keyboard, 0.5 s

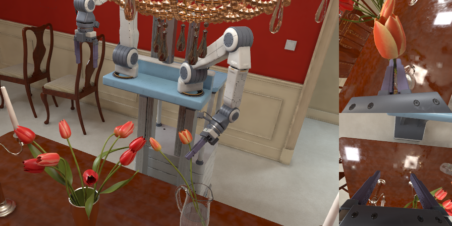R -321 423 1248, 0 100 0, 91 0 -41, 80. L 139 681 978, -64 64 -44, -15 46 88, 6. Camera 1000, 4 45 89, 100 -9 0

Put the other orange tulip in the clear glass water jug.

L> r1 z53
